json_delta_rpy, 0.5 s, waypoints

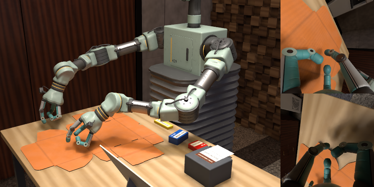R 749 -177 45, 47 2 -88, -88 13 -47, 9, tips 0 0 146, 17 9 108, -16 10 109. L 729 56 45, 77 -28 -57, 59 -3 81, 10, tips 0 -1 147, 16 -10 108, -17 -10 109. Base. Camera 1147 1178 657, -53 -78 -34, -83 56 -1

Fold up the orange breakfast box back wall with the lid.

{"right": {"position": {"x": -0.7, "y": -0.6, "z": -1.1}, "rotation": {"roll": 19.7, "pitch": 6.7, "yaw": -26.6}, "thumb": {"thumb_x": 0.0, "thumb_y": 0.7, "thumb_z": -0.7}, "index": {"index_x": 0.1, "index_y": 0.0, "index_z": -0.1}, "middle": {"middle_x": 0.0, "middle_y": -0.8, "middle_z": 0.5}}, "left": {"position": {"x": -71.8, "y": 18.4, "z": 4.8}, "rotation": {"roll": -27.5, "pitch": 28.8, "yaw": 22.4}, "thumb": {"thumb_x": 0.0, "thumb_y": 0.1, "thumb_z": -0.5}, "index": {"index_x": -0.1, "index_y": 0.1, "index_z": -0.2}, "middle": {"middle_x": 0.1, "middle_y": 0.1, "middle_z": -0.2}}, "base": {"forward": 0.0, "left": 0.1, "turn_left": 0.0}}
